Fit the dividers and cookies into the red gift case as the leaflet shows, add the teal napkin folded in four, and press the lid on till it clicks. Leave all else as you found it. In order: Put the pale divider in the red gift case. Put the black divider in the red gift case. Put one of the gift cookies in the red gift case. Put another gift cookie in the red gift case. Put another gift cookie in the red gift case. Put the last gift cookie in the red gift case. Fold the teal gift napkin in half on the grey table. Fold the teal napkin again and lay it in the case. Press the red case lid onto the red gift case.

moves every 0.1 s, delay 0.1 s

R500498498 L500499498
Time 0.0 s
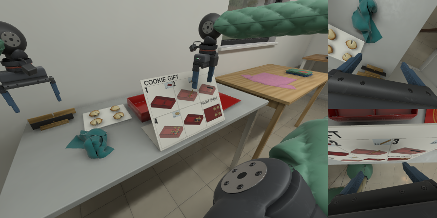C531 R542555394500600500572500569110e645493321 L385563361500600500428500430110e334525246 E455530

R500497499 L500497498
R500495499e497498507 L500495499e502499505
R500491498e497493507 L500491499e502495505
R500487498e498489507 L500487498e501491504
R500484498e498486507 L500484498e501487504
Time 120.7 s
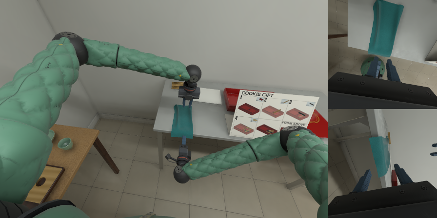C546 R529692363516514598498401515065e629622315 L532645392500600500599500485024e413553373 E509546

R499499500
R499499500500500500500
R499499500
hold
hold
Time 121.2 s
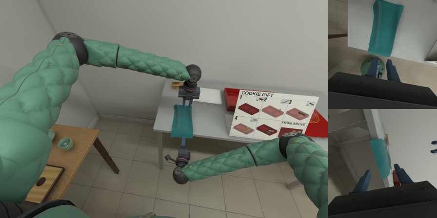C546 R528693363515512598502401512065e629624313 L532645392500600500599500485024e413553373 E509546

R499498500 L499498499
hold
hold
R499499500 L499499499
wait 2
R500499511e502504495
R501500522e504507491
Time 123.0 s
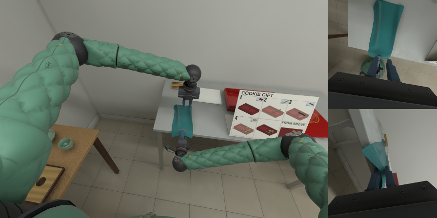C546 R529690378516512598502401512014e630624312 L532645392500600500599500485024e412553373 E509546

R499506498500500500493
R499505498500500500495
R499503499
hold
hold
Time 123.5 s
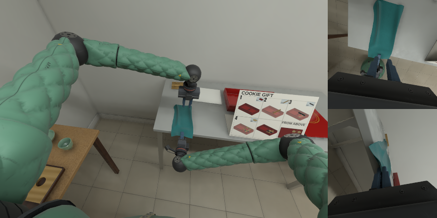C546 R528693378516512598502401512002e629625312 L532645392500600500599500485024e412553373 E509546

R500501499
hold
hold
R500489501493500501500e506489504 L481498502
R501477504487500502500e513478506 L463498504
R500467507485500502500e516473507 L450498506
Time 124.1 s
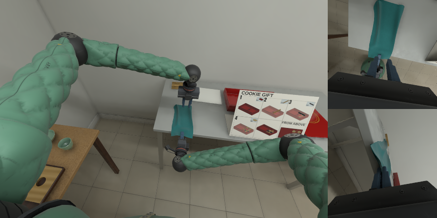C546 R528690378515518597503402518002e632621313 L526645393500600500599500485024e405552372 E509546

R499467507485500502500e515474506 L448498506
R500466509484500502500e514471507 L446497506
R502466512484500502500e512470508 L448495505
R503465516485500503500e511468509 L449491503500500500500
R503463519484500503500e509467510 L449486502
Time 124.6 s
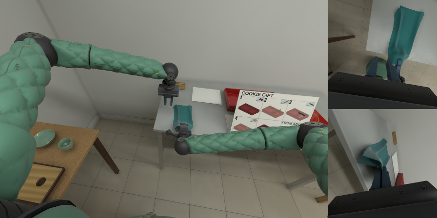C546 R530674383514543589506410543002e639609315 L503644397501600500599499485024e386551365 E509546

R504463521484500502500e507466511 L451480500
R504464521484500502500e505466511 L453478498
R504463522484500503500e503468510 L455473497
R503462522484500503500e501467511 L455471496
R504463519484500503500 L457470495
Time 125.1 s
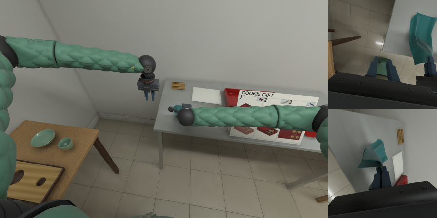C546 R532653396511570571511428569002e644587321 L474633397501600500599499485024e358544349 E509546

R504461518484500503500 L457469495
R504458516485500502500 L457470495
R503455515487500502500 L457471494e474493474
R503449514490500502500 L457470495e473493472
R503447512492500501500 L459470495e477495474
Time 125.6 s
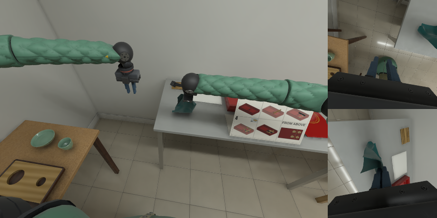C546 R533634405508585551513448584002e644574325 L453619395501600500599499485024e343540335 E509546

R503445510493500501500 L466475495
R502445508493500501500e492473509 L475481496
R503444508494501501500e491471509 L488489498
R503444508494500501500
R503443508493500501500
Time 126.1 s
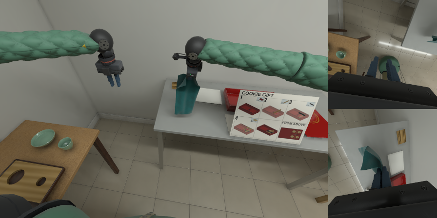C546 R535602411506592539515461591002e642554329 L437608394501600500599499485024e332539323 E509546

R503446507493500501500
R502444507494500501500
R501442507494500501500e485473509 L500498498
R502444506494500501500
R502444506493500501500
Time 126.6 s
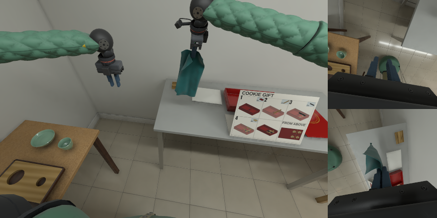C546 R535576415504596528515472595002e637543331 L436608394501600500599499485024e332539322 E509546

R503444507493500501500
R503447507494500501500e478475510
R502453506495500501500e479478509
R502462504496501500500e481475506
R501479501e487484504
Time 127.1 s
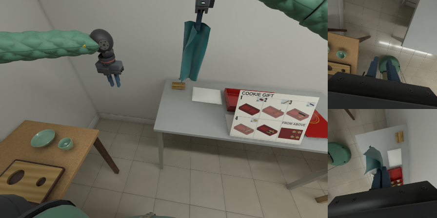C546 R536548420502599517515483597002e630529334 L437608394501600500599499485024e332539322 E509546

R501491498500500500500e493496503
R502499498e494502504
hold
hold
hold
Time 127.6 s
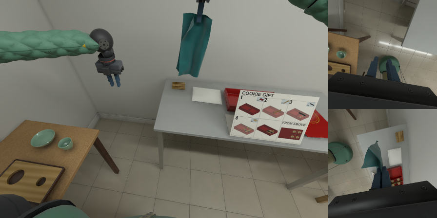C546 R536542420503599515515485598002e628524334 L437608394501600500599499485024e332539322 E509546

hold
R501498497
R502499497 L502498498
R502499497
hold
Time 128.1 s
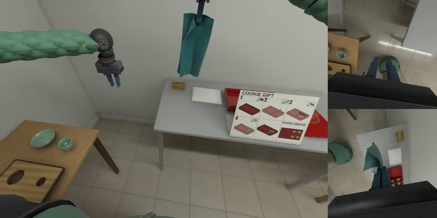C546 R536543420503599515515485598002e629524333 L437608394501600500599499485024e332539322 E509546

hold
hold
hold
hold
hold
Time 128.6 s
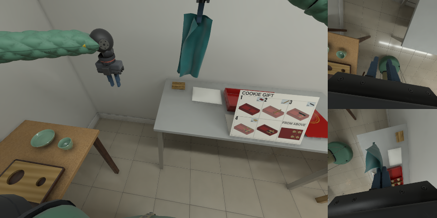C546 R536543420503599515515485598002e629524333 L437608394501600500599499485024e332539322 E509546

hold
hold
hold
hold
hold
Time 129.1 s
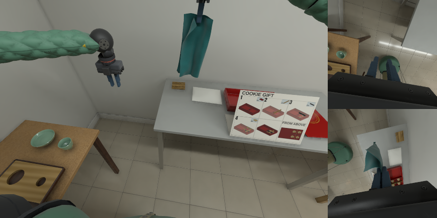C546 R536543420503599515515485598002e629524333 L437608394501600500599499485024e332539322 E509546

hold
hold
B501497501
B503491502
B505485503
B507478504
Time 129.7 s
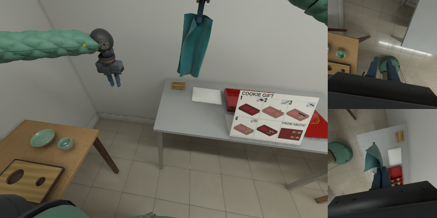C546 R537542420503599515515485598002e630524334 L437608394501600500599499485024e334539323 E509546

R505499499 B509471505
B511465506
B512461507
B514455508
B516450509
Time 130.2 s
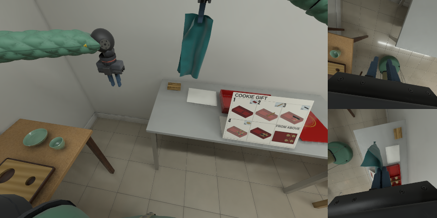C546 R537543420503599515516485598002e630524333 L438608394500600500599500485024e333538323 E509546

B517445510
B518442510
B520438511
B521436512
B522432512
